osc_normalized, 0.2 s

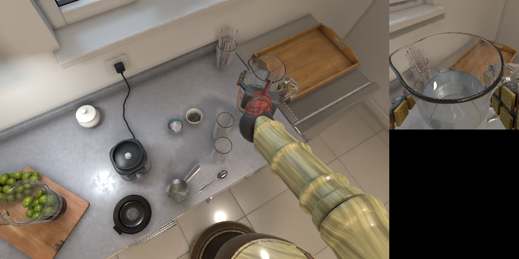R 228 -609 311, -6 -86 -50, -100 6 0, 105. Camera 339 -102 964, 7 -39 -92, -96 -27 4

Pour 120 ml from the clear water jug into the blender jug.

[0.213, 0.211, 0.026, 0.004, -0.007, 0.089, -0.45]
